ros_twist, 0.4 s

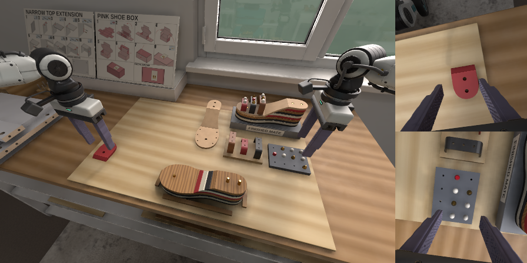R 562 -257 81, 0 0 -100, 100 -7 0, 73. L 450 401 69, 0 -1 -100, 12 99 -1, 70. Base. Camera 150 15 480, 70 13 -70, 19 -98 0

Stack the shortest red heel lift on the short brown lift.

right_twist: {linear: {x: 0.000, y: 0.000, z: 0.000}, angular: {x: 0.00, y: 0.00, z: 0.00}}
right_gripper: {position: 0.073}
left_twist: {linear: {x: 0.002, y: 0.014, z: -0.004}, angular: {x: 0.01, y: 0.01, z: 0.05}}
left_gripper: {position: 0.070}
cmd_vel: {linear: {x: 0.000, y: 0.000}, angular: {z: 0.000}}
